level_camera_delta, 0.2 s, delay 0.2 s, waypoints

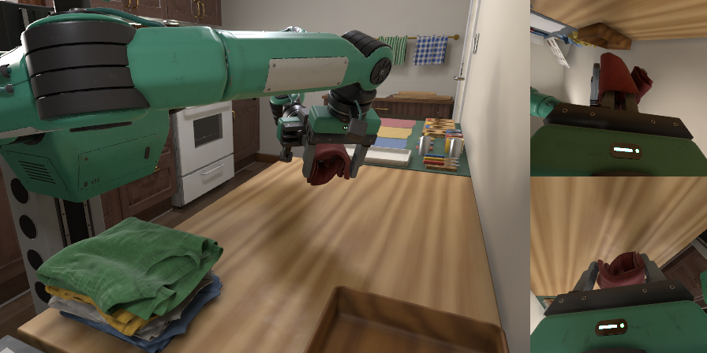R 119 202 643, -11 93 36, -99 -6 -14, 78. L 112 178 664, 29 27 -92, 95 1 31, 13. Base. Camera 352, 0 32 95, 100 1 0

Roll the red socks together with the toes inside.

R499500499500501500486 L500500500500500500500 B500501500
